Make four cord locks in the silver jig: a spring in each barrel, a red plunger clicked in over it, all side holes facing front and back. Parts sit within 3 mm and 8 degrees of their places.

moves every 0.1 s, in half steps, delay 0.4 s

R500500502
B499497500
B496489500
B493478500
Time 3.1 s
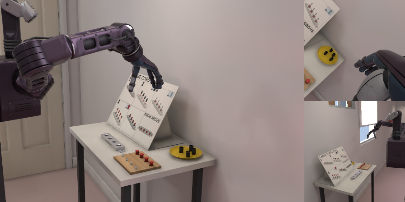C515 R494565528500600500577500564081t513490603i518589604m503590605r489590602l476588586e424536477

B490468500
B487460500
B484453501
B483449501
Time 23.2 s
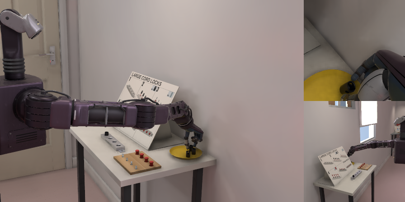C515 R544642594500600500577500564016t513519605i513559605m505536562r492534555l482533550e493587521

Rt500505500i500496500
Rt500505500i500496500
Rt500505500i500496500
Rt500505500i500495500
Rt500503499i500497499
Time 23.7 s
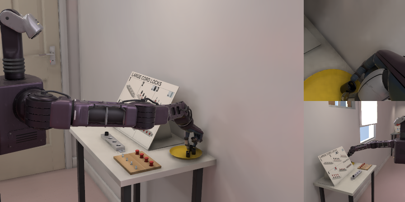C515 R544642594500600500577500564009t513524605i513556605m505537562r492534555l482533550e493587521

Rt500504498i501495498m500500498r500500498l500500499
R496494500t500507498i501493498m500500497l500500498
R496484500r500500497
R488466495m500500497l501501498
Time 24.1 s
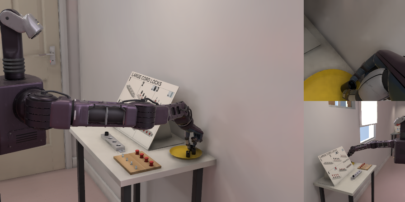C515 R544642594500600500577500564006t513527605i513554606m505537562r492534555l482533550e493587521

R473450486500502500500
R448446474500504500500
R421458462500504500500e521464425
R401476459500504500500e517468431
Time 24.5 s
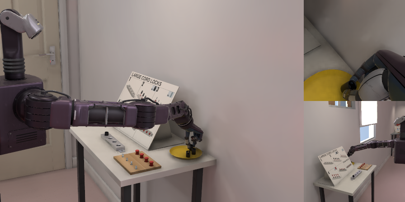C515 R543640594500600500577500564005t512527605i513553605m505537559r492534553l482533548e494585520

R392488462500504502500t501507498r500501499l500500499e512480443
R388496470500506502500
R385500478500506502500
R384498492500506502500
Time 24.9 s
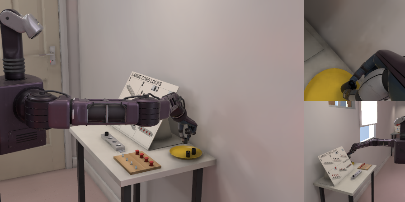C515 R532631589501600500578499562005t512527605i513553605m505537558r492534552l483534547e498578507

R384498502498506502500
R385500516498506502500
R384500528498506502500
R389500542500506502500e462386608
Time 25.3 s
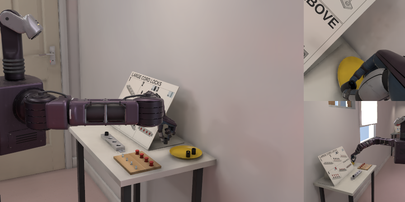C515 R513631583501600501580499559005t513528605i513554605m505537558r492535551l482534546e498578502

R396500551500506500500e445366620
R410496558498508500500e429398619
R411500568498506500500e430458609
R418500578500506500500e437496596
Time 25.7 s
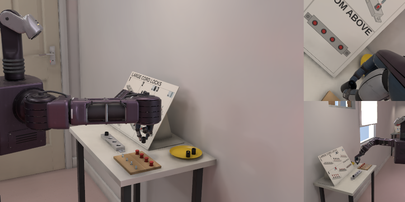C515 R487631587500600500583500556005t513528605i513554605m505537558r492535551l482534546e495570516

R422502585e439522588
R432510583500504500500e444538576
R442518576e453556563
R460526555502502500500e469560542
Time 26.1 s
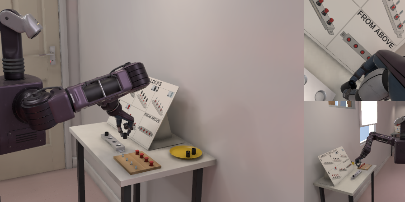C515 R469631599501600500585500552005t513528605i513554605m505537558r492535551l482534546e481558538

R480526531502502500500e484546521
R493520510
R498510502
hold
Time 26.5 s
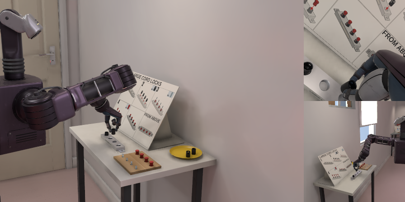C515 R457633615500600499587500550005t513528605i513554605m505537558r492535551l482534546e472567551

hold
hold
hold
hold
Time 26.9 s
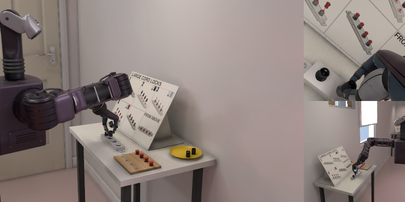C515 R455637618500600500587500549005t513528605i513554605m505537558r492535551l482534546e471571553

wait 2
R496506498500504500500
R496512498500508500500e491500507
R496518498e491502507
R498516500e496512506
R498516500
R498512500
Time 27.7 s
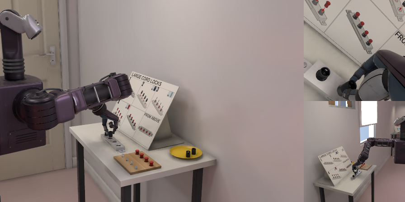C515 R455638618500600500588500547005t513528605i513554605m505537558r492535551l482534546e470571553

R498508500
hold
hold
Rt500503499i500497499
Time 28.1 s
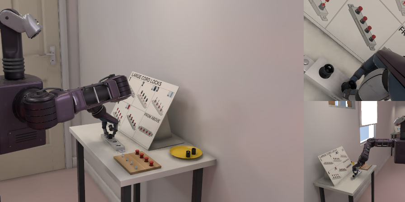C515 R455641618500600500589500546005t513528605i513554605m505537558r492535551l482534546e470573554

Rt500499500i500499500
Rt500498500i500502500
Rt500496500i500504500
Rt500492500i500507500m500500501r500500501l500500501
Rt500492500i500507500m500500502r500500502
Rt500493500m500499503l500500502
Rt500498500i500499500m500500503r500500502
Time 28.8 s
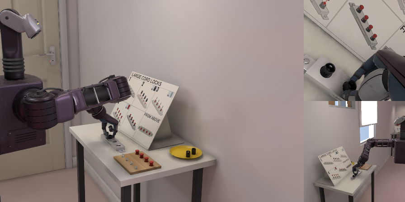C515 R455642618500600500589500546008t513526605i513555605m505537558r492535551l482534546e470573554

R498494498500498500500t500501500
R498482498500496500500m500501502r500500502l500500501
R507468486500490500500m500500501l500500501
R520460467500486500500l500500501e537462463
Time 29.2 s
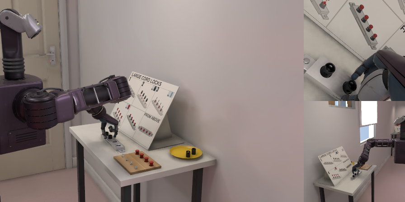C515 R455642618500600500589500546019t512518605i513562605m505536561r492535553l482534548e470574554

R540462443500482500500r500499501e555448438
R558474422500478500500e566456419
R571488413500472500500l500499501e574472399
R578496415498470500500e570484389
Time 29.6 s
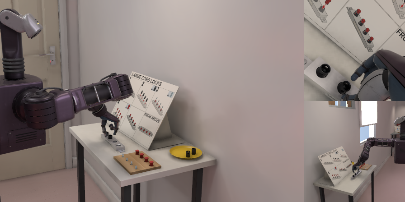C515 R457637615500600500586500551016t513519605i513559606m505537562r492535555l482534549e474569550

R584500420498466500500e563488378
R588500426498464500500e553492374
R593498435500462500500e541496375
R598498443500462500500e528498386
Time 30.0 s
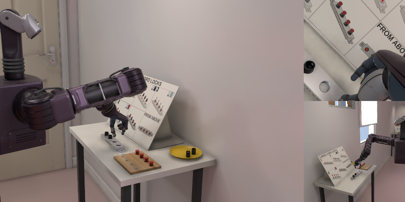C515 R470633599500600501575499566016t513519605i513559606m505536562r492534556l482533550e487562531

R604500451500462500500
R605500460498464500500e512512421
R611500468498464500500e508520442
R612500476500464500500e505520464
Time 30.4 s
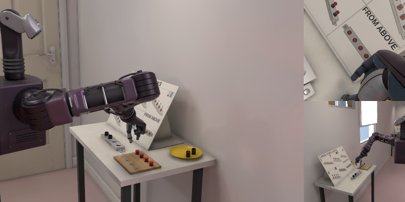C515 R489633585500600500556500583016t513519605i513559606m505536562r492534556l482533550e496562507

R613500486502466498500e505532486
R615498494500470498500
R608502500500474498500
R596510505500478498500
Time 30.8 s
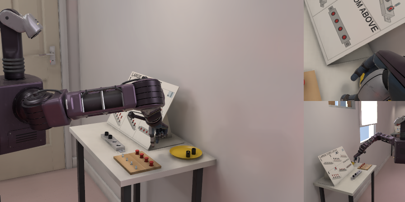C515 R511634578499600499534501594016t513519605i513559606m505536562r492534556l482533550e498564495

R572516505500482498500
R540520503500486498500
R516518501500492498500
R504508500500496498500
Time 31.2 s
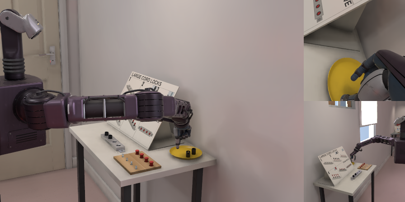C515 R533634578500600500516500599016t513519605i513559606m505536562r492534556l482533550e499575499

hold
R498498502
hold
hold
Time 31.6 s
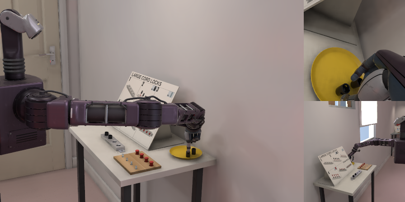C515 R539638578500600500510500600016t513519605i513559606m505536562r492534556l482533550e498581505

R498504500
R498510502500502500500
R496514502
R496514502
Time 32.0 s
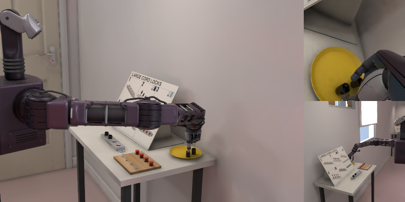C515 R539638578500600500509500600016t513519605i513559606m505536562r492534556l482533550e498581505

R498514500
R498512500
hold
hold
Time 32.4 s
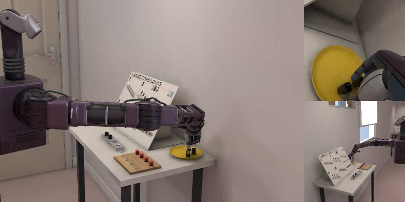C515 R539640579500600500510500599016t513519605i513559606m505536562r492534556l482533550e498583506

hold
hold
hold
hold
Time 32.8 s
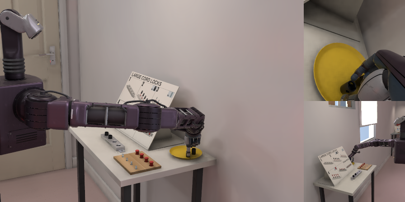C515 R539642579500600500510500599016t513519605i513559606m505536562r492534556l482533550e497584506

hold
Rt500506500i500494500
hold
Rt500506500i500494500
Rt500505500i500494500
Rt500505500i501494500
Rt500503499i500496499
Rt501505498i501495498m500500498r500500498l501501498
hold
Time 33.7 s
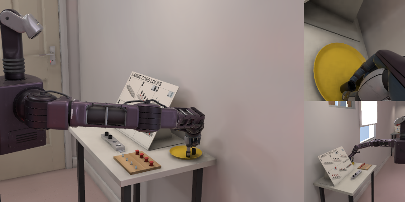C515 R539642579500600500510500599007t513525605i513553606m505536562r492534556l482533550e497584506

R496492500500502500500m500500497r500500497
R496480500500506500500t500505499l500500498
R486460499500510500500e505460480
R464444499500516500500m500500498r499501499e507442464
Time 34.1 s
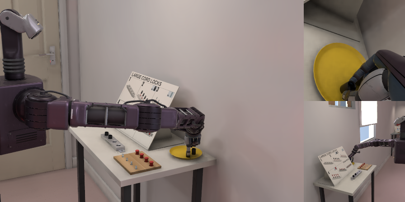C515 R539642579500600500510500599006t513526605i513552606m506537561r492534554l482533549e497584506

R434444499500522500500e503426452
R406462499500526500500
R386482502500530500500e492424469
R381494507500532502500e495458488
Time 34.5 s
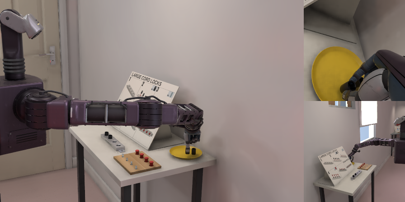C515 R537636578500600500517500599006t513526605i513552606m506537559r492534552l482533547e498577502

R380498517500534502500e498488504
R382498525500538502500
R383498534502542500500
R385498542502542500500
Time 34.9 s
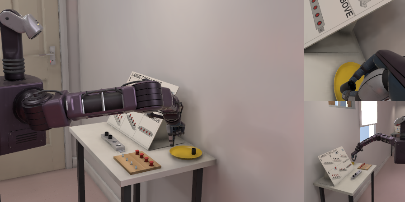C515 R516631579501600500536500593006t513526605i513552606m506537557r491534552l482533547e497563495

R390498550500540500500e483494597
R392498556500540502500e469488616
R395500563500538500500e453478627
R399502567500534500500e434474632
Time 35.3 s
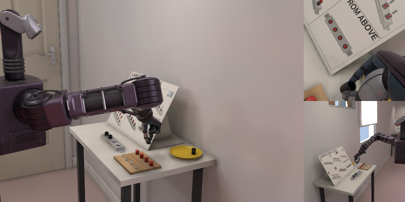C515 R494631585501600500559500580006t513526605i513552606m506537557r491534552l482533547e497563504

R409506568500528500500e427476619
R419516566500524500500e422488609
R440526552500520500500e434498583
R466528530500514500500e458510551
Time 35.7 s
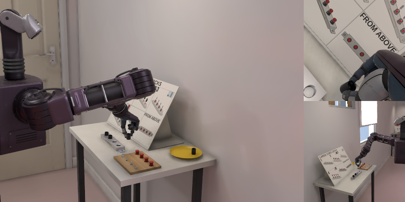C515 R473631597500600500578500563006t513526605i513552606m506537557r491534552l482533547e488560529

R485522511500510500500e480512525
R496512502
hold
R500500500502500500500
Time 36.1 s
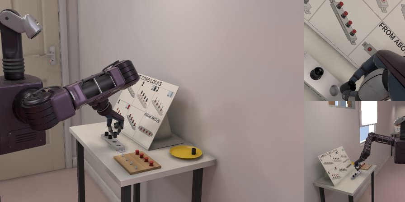C515 R461635607500600500586500551006t513526605i513552606m506537557r491534552l482533547e475559546

hold
hold
R498498500
hold
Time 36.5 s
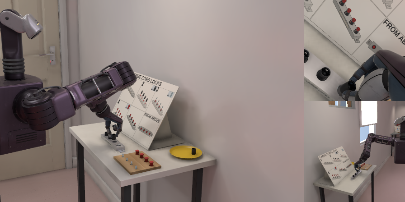C515 R460637608500600500587500549006t513526605i513552606m506537557r491534552l482533547e474560547

R498500500
R500508498
R500514498
R500516500
R498516500
R498516500
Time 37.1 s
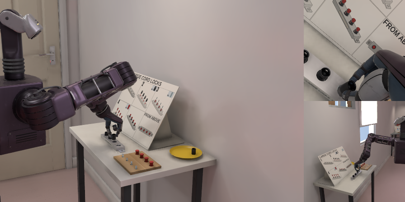C515 R461637608500600500587500549006t513526605i513552606m506537557r491534552l482533547e475561547

R498512500t501505499r500500499
hold
hold
hold
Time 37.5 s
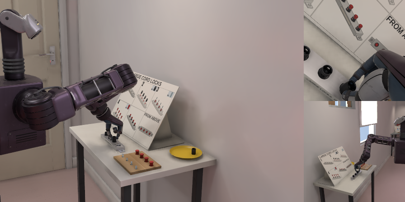C515 R461640608500600500587500549006t513526605i513552606m506537557r491534552l482533547e475563548

hold
Rt501504499i500497499
Rt500501500i500499500
Rt500499500i500501500
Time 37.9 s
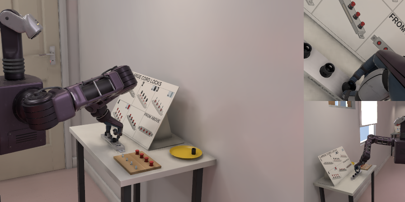C515 R461642608500600500587500549006t513526605i513552606m506537557r491534551l482533547e475564548

Rt500497500i500503500
Rt500495500i500505500
Rt500494500i500506500m500500502r500500502l500500501
Rt500496500
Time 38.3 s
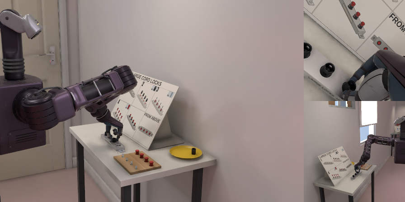C515 R461641608500600500587500549007t513525605i513553606m506537557r491534551l482533546e475564548

Rt500499500m500501503r500500503l500500501
Rm500500503l500500501
Rr500500502l500500501
R498498500l500500501
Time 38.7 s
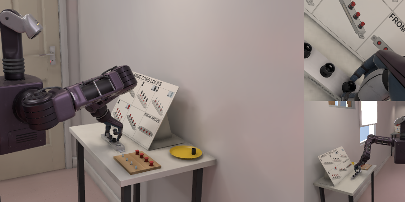C515 R461641608500600500587500549015t513520605i513558606m506537558r491534552l482533547e475564548

R498488500l500500501
R500474496m500500501
R518462477500502500500l501500501
R541458455e532460452
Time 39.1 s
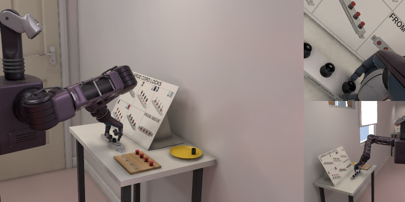C515 R461642608500600500587500549016t513519605i513560606m506537562r492534555l482533548e475564548

R565468437498504500500e545464431
R582482426498504500500e552476418
R594494427500504500500e553488412
R601498433500504500500e547492411
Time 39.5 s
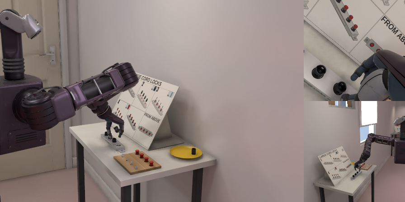C515 R465635603500600500588500548016t513519605i513560606m506536562r492534555l482533549e478558543

R607500442500506500500e540498413
R608498452500506500500
R613498464500506498500e531524426
R616498474498506498500e527534438
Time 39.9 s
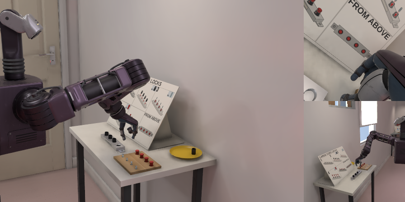C515 R483633589500600500589500546016t513519605i513560606m506536562r492534555l482533550e488555525

R619500485e521542453
R621500495500504500500e514538475
R620500507500506500500e506532500
R617500517e500530526
